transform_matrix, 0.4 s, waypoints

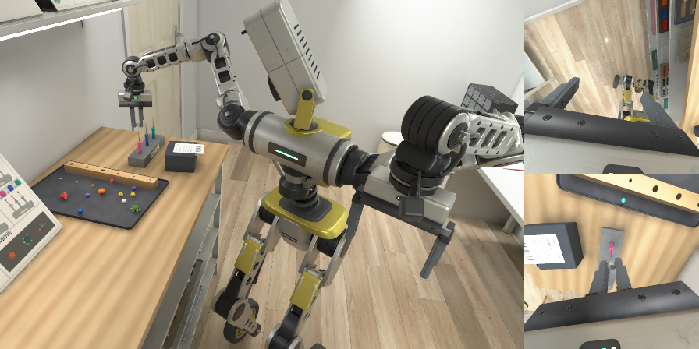R 90 -647 167, 0 0 -100, 78 -63 0, 14. L 384 348 374, 0 0 -100, 0 -100 0, 110. Base. Camera 859 404 742, -72 -46 -52, -58 81 10
right matrix: 0.625 0.780 -0.004 0.090 0.780 -0.625 -0.004 -0.647 -0.005 -0.001 -1.000 0.167; gripper: 0.014
left matrix: 1.000 0.001 0.000 0.384 0.001 -1.000 0.000 0.348 0.000 0.000 -1.000 0.374; gripper: 0.110
base: 0.000 0.000 0.000

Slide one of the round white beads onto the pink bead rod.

right matrix: 0.625 0.780 -0.004 0.090 0.780 -0.625 -0.003 -0.646 -0.005 -0.001 -1.000 0.151; gripper: 0.011
left matrix: 1.000 0.001 0.000 0.384 0.001 -1.000 0.000 0.347 0.000 0.000 -1.000 0.374
base: -0.001 0.000 0.000
